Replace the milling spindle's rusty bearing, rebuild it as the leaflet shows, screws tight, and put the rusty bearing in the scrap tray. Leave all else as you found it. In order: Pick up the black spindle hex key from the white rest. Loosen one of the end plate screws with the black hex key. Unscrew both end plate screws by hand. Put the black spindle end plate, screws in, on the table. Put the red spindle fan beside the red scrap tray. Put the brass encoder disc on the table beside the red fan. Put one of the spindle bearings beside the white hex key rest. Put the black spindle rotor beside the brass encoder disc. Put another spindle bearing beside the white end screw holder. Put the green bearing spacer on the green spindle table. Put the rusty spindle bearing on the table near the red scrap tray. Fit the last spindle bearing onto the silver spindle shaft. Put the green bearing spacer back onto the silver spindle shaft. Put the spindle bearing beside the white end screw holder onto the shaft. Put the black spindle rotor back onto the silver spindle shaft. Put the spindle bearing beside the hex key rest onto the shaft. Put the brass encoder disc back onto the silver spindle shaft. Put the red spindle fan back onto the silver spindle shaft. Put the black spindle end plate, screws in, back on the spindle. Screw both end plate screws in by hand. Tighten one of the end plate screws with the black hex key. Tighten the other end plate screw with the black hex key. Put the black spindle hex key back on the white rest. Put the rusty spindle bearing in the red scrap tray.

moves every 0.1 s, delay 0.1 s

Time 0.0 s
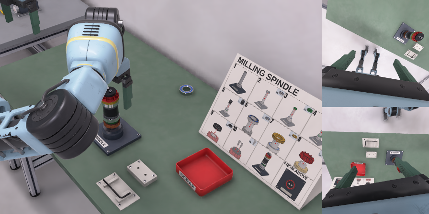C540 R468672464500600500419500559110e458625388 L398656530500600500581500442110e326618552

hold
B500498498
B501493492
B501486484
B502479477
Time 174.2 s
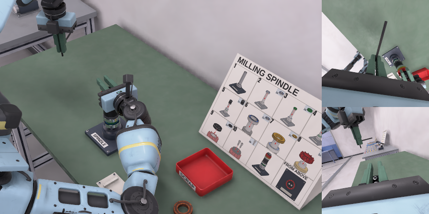C540 R453700524445500583583500555015e485706401 L420687544500600500599500484004e344637559

R508500482
R511500478e504498480
R511500480e504498481
R508500487e502499489
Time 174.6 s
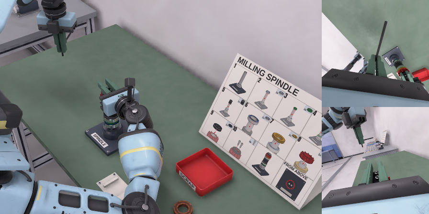C540 R456700518445500583583500555016e486705395 L420687545500600500599500484004e344637559

R504500496
hold
R501500500
hold
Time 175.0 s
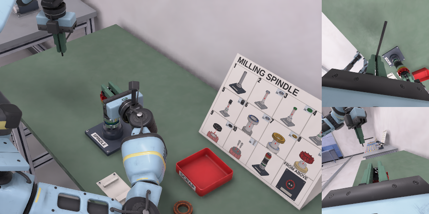C540 R458700515445500583583500555015e486705393 L420687544500600500599500484004e344637559

hold
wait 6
R512499482
R524498463500500500485
R529495456500499500500
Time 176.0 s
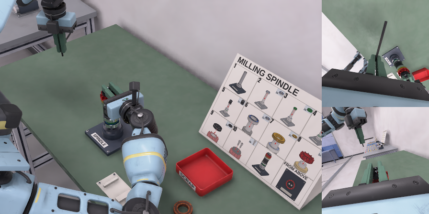C540 R460700513445500583583500555015e487705390 L419687545500600500599500484004e344637559

R526491461501496500500 L503500497500501500500
R520484470500491500500 L516502488500506500500
R515478478500486500500 L530504477500511500500
R513472483500483500500e509482513 L538504471500513500500e541496487
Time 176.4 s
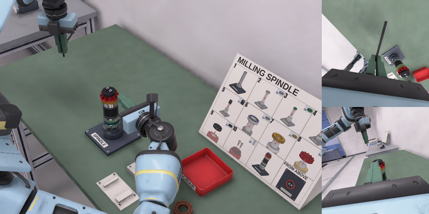C540 R471696496440500580580500560000e488703377 L422687542500600500598500480004e348637559

R510473486498483503500e509481517 L539504471500513500500e541496484
R506483491484489515500 L537504471500513500500
R501495497469496527500 L537504471500513499500
R500499500462500533500 L538504470500513499500
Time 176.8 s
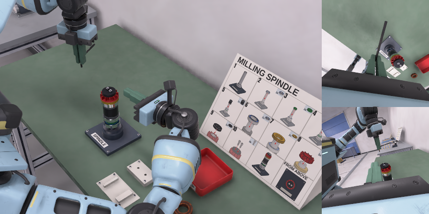C540 R476686490424500565564514575000e491695382 L439689530499600500592501461004e366636552

R500500500461501534500 L537505471500513499500
R500500500460500534500e505484497 L532510475500512500500e532505478
R500500500460500534500 L526514480500509500500e525505481
R500500500461500533500 L515510489500505499500e514505490
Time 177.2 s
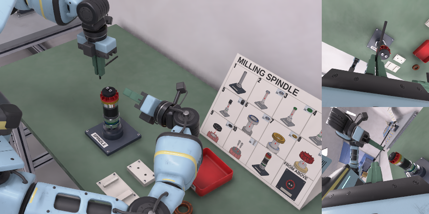C540 R476686490424500565539579547000e493689381 L455692518499600500583500444004e382639543

R500500500464500531500 L504504497
R500500501477500520500
R500500500491500507500
hold
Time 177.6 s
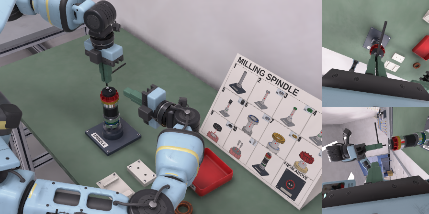C540 R476686490424500565500600501000e494684381 L458694515500600500580500441004e386640540

hold
hold
hold
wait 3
L501504501
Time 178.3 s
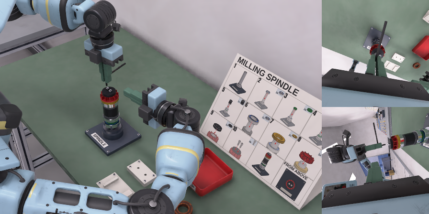C540 R476686490424500565500600500000e494684381 L458694515500600500580500441004e386640540

L502507501
L502507500
L501505500
L500505500500501500500
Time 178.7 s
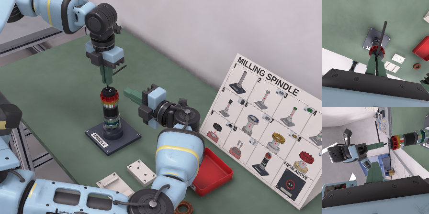C540 R476686490424500565500600500000e494684381 L459697515500600500581500441004e386641540

L500505500500503500500
L500505500500508500500
L500505500500514501500
L500505500500516501500
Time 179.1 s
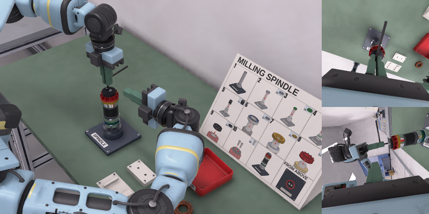C540 R476685490424500565500600500000e494684381 L459697515501600500575499434004e386642541

L500505500501519500500
L500501500501532499500e501503501
L501501500500547500500
L501501500500554500500e502506501
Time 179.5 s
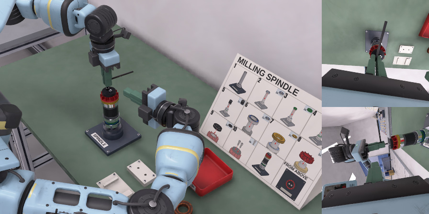C540 R476686490424500565500600500000e494684381 L459698515500600500543500410004e387644541

L500501500500550500500
hold
L500501501500502500500
L500501501500494500500
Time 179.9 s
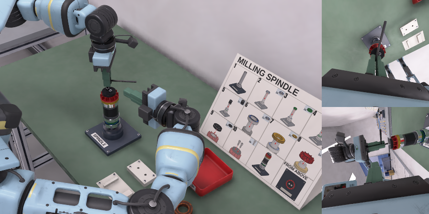C540 R476685490424500565500600500000e494684381 L459698515500600500491500400004e387646542

hold
hold
L500501501501522500500
L500501501501545500500e502504500
